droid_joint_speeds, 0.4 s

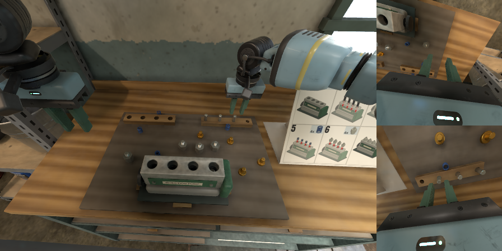R joints 124 20 -105 66 -79 81 -137, 626 -150 85, 0 0 -100, -1 100 0, 26. L joints 138 60 -92 120 107 -98 62, 417 270 210, 0 0 -100, -1 100 0, 33. Torso joints 399. Base. Head 3 48. Camera 195 4 472, 67 4 -74, 6 -100 0

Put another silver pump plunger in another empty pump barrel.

[-0.06, -0.01, -0.02, 0.00, -0.04, -0.05, 0.01, 0.77, 0.00, 0.00, 0.00, 0.00, 0.00, 0.00, 0.00, 0.70, 0.000, 0.000, 0.000, 0.000, 0.00, 0.00]
